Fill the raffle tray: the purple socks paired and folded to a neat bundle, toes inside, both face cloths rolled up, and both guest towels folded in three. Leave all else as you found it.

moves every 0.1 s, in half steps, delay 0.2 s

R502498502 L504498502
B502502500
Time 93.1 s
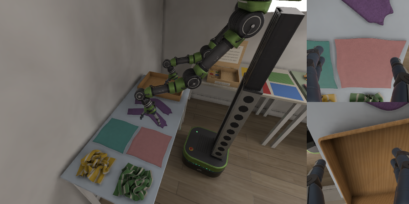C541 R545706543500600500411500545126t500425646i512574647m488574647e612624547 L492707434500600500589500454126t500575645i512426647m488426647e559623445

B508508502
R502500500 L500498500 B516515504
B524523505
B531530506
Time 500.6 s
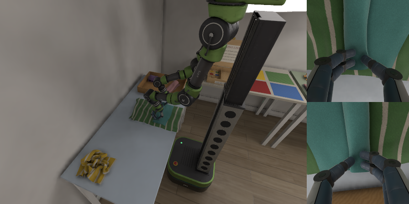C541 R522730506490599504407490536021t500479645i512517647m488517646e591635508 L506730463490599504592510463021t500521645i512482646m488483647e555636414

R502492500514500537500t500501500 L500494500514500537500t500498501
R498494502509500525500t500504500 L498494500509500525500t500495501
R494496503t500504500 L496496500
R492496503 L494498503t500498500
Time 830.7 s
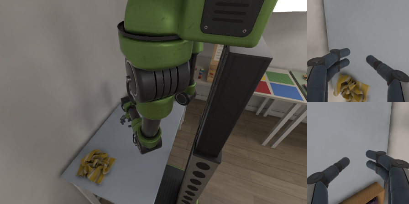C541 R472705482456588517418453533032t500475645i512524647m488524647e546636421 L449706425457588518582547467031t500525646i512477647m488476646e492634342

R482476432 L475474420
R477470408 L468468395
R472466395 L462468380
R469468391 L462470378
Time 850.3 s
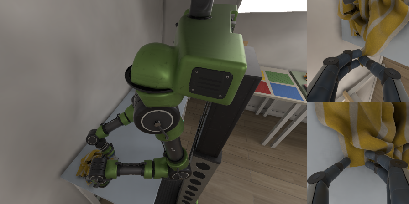C541 R426735372499600500407499537025t500478645i512520646m488520646e482638404 L413709331434570526565571474000t500510644i512499646m488498645e525658325

Rt500505500i500495500m500495500
Rt500506500i500495500m500496500
Rt500506500i500495500m500496500
Rt500506500i500495500m500496500
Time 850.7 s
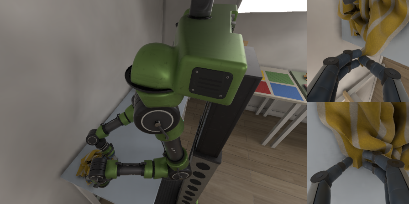C541 R426735371499600500407499537015t500483646i512516647m488515646e482637404 L413708331434570526565571474000t500510644i512499646m488498645e525658325

Rt500506500i500495500m500496500
Rt500506500i500495500m500496500
R504502504t500506500i500495500m500496501
Rt500506500i500495500m500496501
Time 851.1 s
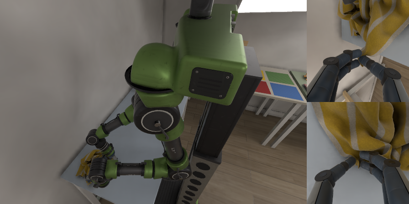C541 R427735371499600500407500537004t500489646i512511647m488510646e482637404 L413709331434570526565571474000t500510644i512499646m488498645e525658325

R504504504t500506500i500494500m500495500
Rt500507499i500494500m500494500
Rt500503498i500493499m500493499
Rt500509496i500493497m500494497
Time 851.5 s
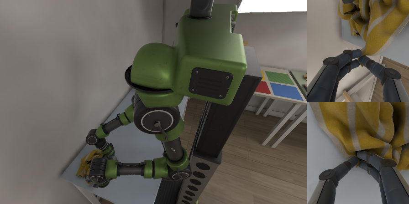C541 R427734371500600500407500537000t500493647i512507648m488507648e482638404 L413708331434570526565571474000t500510644i512499646m488498645e525658325

R506504503t500519490i500486493m500487493
Rt500528484i500480489m500481490
Rt500530481i500477487m500478488
R504504502t500529482i500478488
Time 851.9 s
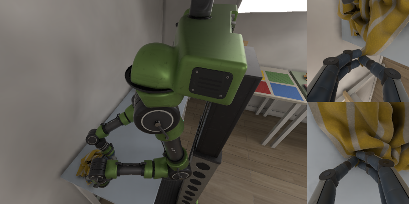C541 R427734371499600500407500537000t500493647i512505647m488505647e482638405 L413709331434570526565571474000t500510644i512499646m488498645e525658325

hold
hold
hold
hold
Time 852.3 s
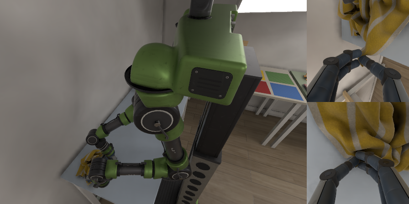C541 R427734371499600500407500537000t500495646i512504647m488505647e482638404 L413708331434570526565571474000t500510644i512499646m488498645e525658325

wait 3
R504506502
hold
R504504502
hold
hold
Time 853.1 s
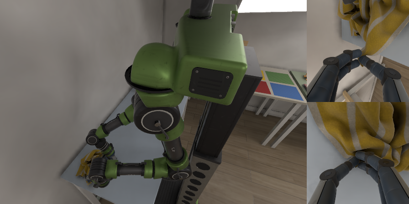C541 R427734371500600500407500537000t500494646i512504647m488505647e482637404 L413709331434570526565571474000t500510644i512499646m488498645e525658325

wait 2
R506496503503500506500
R510484503505500511500
R515468506508500521500 L502498502500500498500
R519454510511500529500
R522448514514500533500
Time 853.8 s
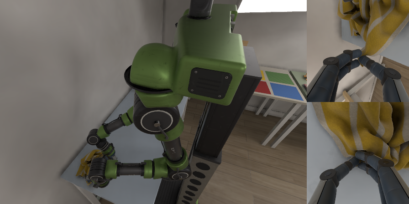C541 R427732372494600502407494537000t500495646i512504647m488505647e489644406 L413709331434571526565571474000t500510644i512499646m488498645e524658325

R522448518514502535500
R520450520514500533500 L502496502
R521454526512500533500 L504496504
R522456530512500533500 L505494506
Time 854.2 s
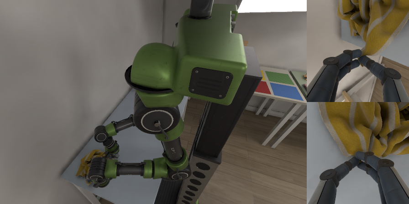C541 R430724374475596510411473536000t500495646i512503647m488505647e506653410 L413708331434571526566571474000t500510644i512499646m488498645e524658325

R524458533512500533500 L507492507
R524458537514500533500 L507490507
R524460537514500531500 L509488509
R520468536511502527500 L509490507
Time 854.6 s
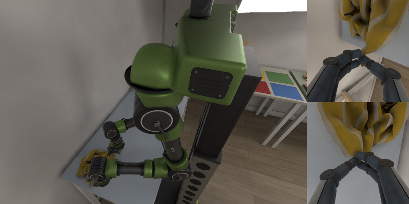C541 R433716380457589517417454533000t500495646i512503647m488505647e519658415 L413707332434571526566570474000t500510644i512499646m488498645e525658325

R518476530508502521500 L507492507
R510486519
hold
hold
